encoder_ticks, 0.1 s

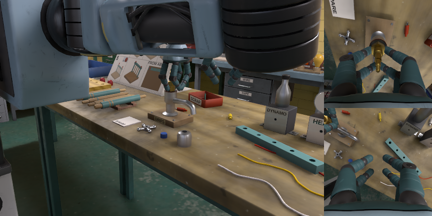R joints 90 88 -73 136 -86 79 -71, 405 -265 1048, 36 20 -91, 49 -87 0, 19, tips 18 -18 131, 19 18 131, -19 18 131, -19 -18 131. L joints 90 5 -86 81 89 -94 -97, 448 -58 976, 0 -1 -100, 99 12 0, 20, tips 19 18 130, 19 -18 131, -19 -5 126, -19 5 125. Torso joints 684. Base. Camera -170 -652 1174, 65 69 -30, 73 -68 1
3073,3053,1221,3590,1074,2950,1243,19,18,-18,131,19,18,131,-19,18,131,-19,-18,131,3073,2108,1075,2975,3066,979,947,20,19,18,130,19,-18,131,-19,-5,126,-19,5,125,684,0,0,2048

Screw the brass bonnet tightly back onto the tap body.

3070,3054,1219,3593,1070,2946,1244,20,18,-18,131,19,18,131,-19,19,131,-19,-19,131,3069,2113,1077,2991,3065,975,793,5,19,-12,113,18,26,98,-19,22,104,-19,-22,105,686,0,0,2048
